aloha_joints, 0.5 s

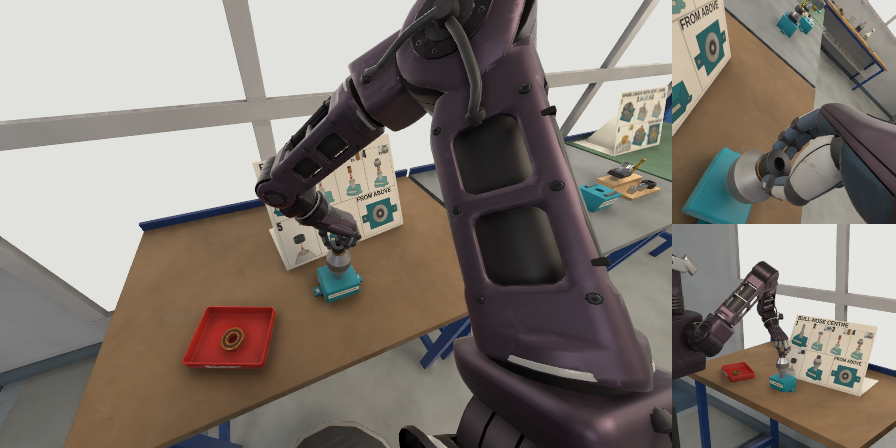R joints 135 11 -146 107 118 -80 160, 439 -155 164, 0 0 -100, -15 -99 0, 24, tips 13 21 104, 20 57 105, 5 57 105, -9 36 47, -18 35 42. Torso joints 619. Base. Camera 129 -31 526, 69 -26 -67, -36 -93 0
[2.353, 0.200, -2.548, 1.871, 2.063, -1.403, 2.795, 0.29, 0.013, 0.021, 0.104, 0.020, 0.057, 0.105, 0.005, 0.057, 0.105, -0.009, 0.036, 0.047, -0.018, 0.035, 0.042, 0.619, 0.000, 0.000, 0.000]

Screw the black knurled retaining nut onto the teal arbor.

[2.433, 0.267, -2.547, 2.102, 1.735, -1.239, 2.575, 0.40, 0.013, 0.016, 0.104, 0.020, 0.061, 0.105, 0.005, 0.062, 0.105, -0.009, 0.035, 0.047, -0.018, 0.035, 0.042, 0.619, 0.000, 0.000, 0.000]
